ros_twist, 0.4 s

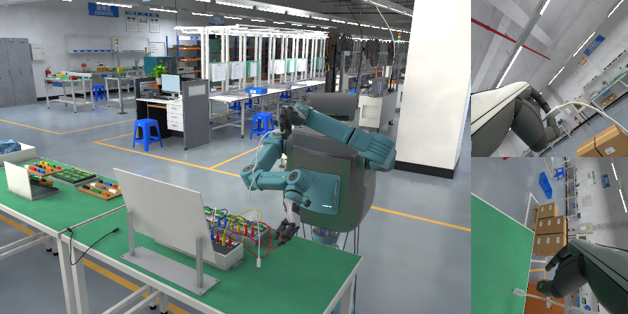R 598 54 197, 41 -41 -82, 70 71 0, 14, tips 15 26 125, 15 67 126, 6 43 74. L 630 69 575, 79 21 -57, -56 -15 -82, 0, tips 18 -35 105, 19 -56 107, 6 -45 62. Base. Camera 1626 588 832, -79 -55 -28, -57 82 1

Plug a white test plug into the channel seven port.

right_twist: {linear: {x: 0.000, y: 0.000, z: 0.000}, angular: {x: 0.00, y: 0.00, z: 0.00}}
right_gripper: {position: 0.014}
right_thumb: {thumb_x: 0.000, thumb_y: 0.000, thumb_z: 0.000}
right_index: {index_x: 0.000, index_y: 0.000, index_z: 0.000}
right_middle: {middle_x: 0.000, middle_y: 0.000, middle_z: 0.000}
left_twist: {linear: {x: 0.000, y: 0.000, z: 0.000}, angular: {x: 0.00, y: 0.00, z: 0.00}}
left_gripper: {position: 0.000}
left_thumb: {thumb_x: 0.000, thumb_y: 0.000, thumb_z: 0.000}
left_index: {index_x: 0.000, index_y: 0.000, index_z: 0.000}
left_middle: {middle_x: 0.000, middle_y: 0.000, middle_z: 0.000}
cmd_vel: {linear: {x: 0.000, y: 0.000}, angular: {z: 0.000}}
